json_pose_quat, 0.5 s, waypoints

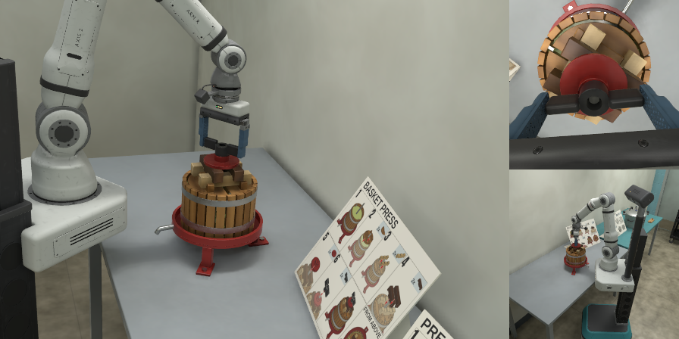R 351 -229 1032, -1 0 -100, -4 100 0, 102. Base. Camera -878 -1115 1629, 77 50 -39, 57 -82 8
{"arm": {"position": [0.351, -0.229, 1.032], "rotation": [0.005, 0.020, -1.000, 0.000], "gripper": 0.102}, "base": [0.000, 0.000, 0.000]}

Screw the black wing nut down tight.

{"arm": {"position": [0.352, -0.231, 1.042], "rotation": [0.005, -0.005, -1.000, 0.000], "gripper": 0.110}, "base": [-0.001, 0.000, 0.000]}
